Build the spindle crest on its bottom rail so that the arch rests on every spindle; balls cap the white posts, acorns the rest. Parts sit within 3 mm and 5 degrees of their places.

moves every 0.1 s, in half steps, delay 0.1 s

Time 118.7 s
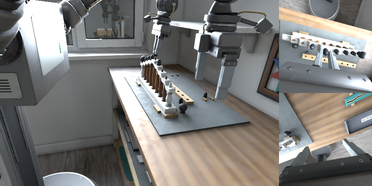C524 R541539349500600500507500400110e489459314 L520543465484599495474500597018e477461500

L500518500
L500522498
L500522498
hold
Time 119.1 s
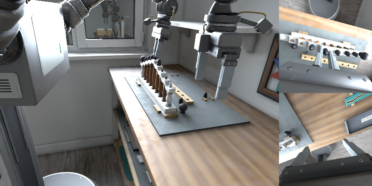C524 R541539349500600500507500400110e489459314 L520548465483598495474500597018e478464500

L500506500
hold
hold
L500502500500500500511
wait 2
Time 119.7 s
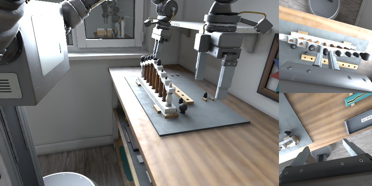C524 R541539349500600500507500400110e489459314 L520548465483598495474500597029e478464500

hold
hold
hold
L500482500
L502450500
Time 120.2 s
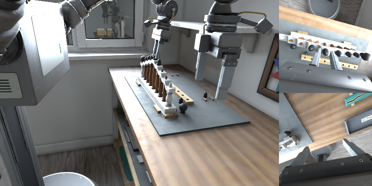C524 R541539349500600500507500400110e489459314 L520548465483598495474500597029e478463500

L507428495
L514426482502500496500e483454454
L525460461503500494500e495466441
L535510440503500494500e517498442
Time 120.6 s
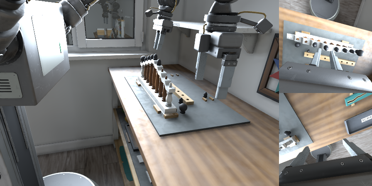C524 R540539349500600500507500400110e489459314 L522535463485599496474500597029e475455492

L543548429501500494525e537528444
L545562427501500494500
L545564427501500494500
L543562427501500492500
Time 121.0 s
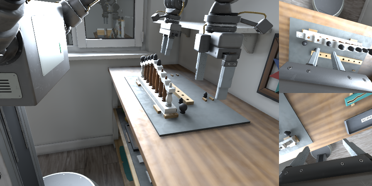C524 R541539349500600500507500400110e489459314 L532546447489599497474500597054e484463479

L541560426501500492500
L543562427501500492500
L543564429501500494500
L543568431501500494500
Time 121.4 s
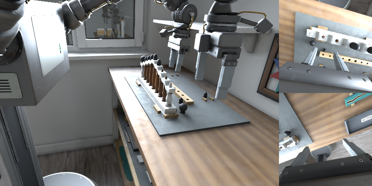C524 R541539349500600500507500400110e489459314 L540557434493600498474500597054e491474465

L538576438501500492500
L530586451501500492500
L520586468501500492500
L512580485501500494500
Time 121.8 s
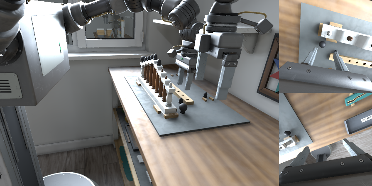C524 R541539349500600500507500400110e489459314 L548575421498600499475500597054e495488453

L505558495500500496500
L500530500
L500506500500500498500
hold
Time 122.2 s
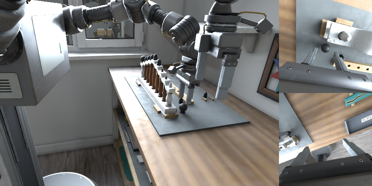C524 R541539349500600500507500400110e489459314 L549583421500600500474500597054e497493453

hold
L500520500e506524503
L498544500e510544503
L498556502e509548505
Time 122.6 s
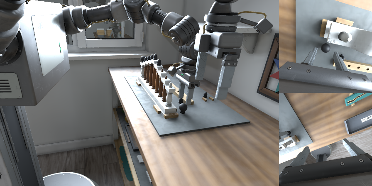C524 R540539349500600500507500400110e489459314 L548586420500600500474500597054e498497453

L498550502
L500530502
L498512500
hold
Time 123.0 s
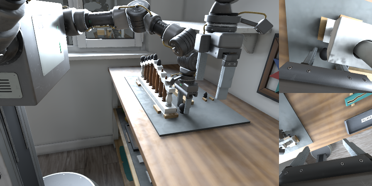C524 R541539349500600500507500400110e489459314 L548594421500600500474500597054e498503453

L498500500500500500460
L500498502500500500460
L500498502500500500460
L500500500
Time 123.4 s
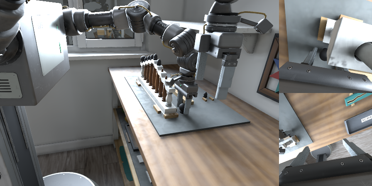C524 R541539349500600500507500400110e489459314 L548594421500600500475500597048e498502453

L500500500500500500460
hold
L500494500
L500464500
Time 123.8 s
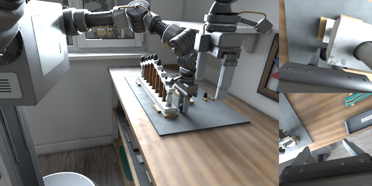C524 R541539349500600500507500400110e489459314 L548594421500600500475500597033e498502453

L500434500500502500500
L500426500500514500500
L498438500500528500500
L498448500500536500500
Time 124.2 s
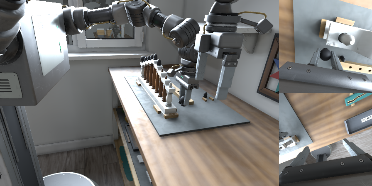C524 R540539349500600500507500400110e489459314 L548582421500600500481500598033e497493454

L498450502500538500500
L492452501500538500500
L486452500500538500500
L482456498500538500500
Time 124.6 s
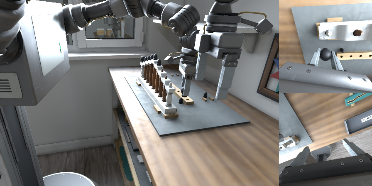C524 R541539349500600500507500400110e489459314 L547572421500600500508500600033e494484455

L478462497500538500500
L476466497500540500500
L472466499500540500500
L468466498500538502500
